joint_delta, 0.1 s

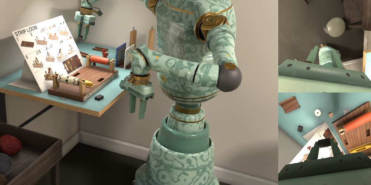R joints 54 96 -49 113 116 -89 19, 402 -488 175, 17 2 -99, -43 90 -6, 37. L joints 66 66 -60 117 116 -116 100, 431 325 125, 0 0 -100, 26 -97 0, 43. Torso joints 288. Base. Camera 957 1424 741, -40 -82 -40, -91 40 7

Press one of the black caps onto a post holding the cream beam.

R511402539530523373477490 L500500500500500501499500 B500500500
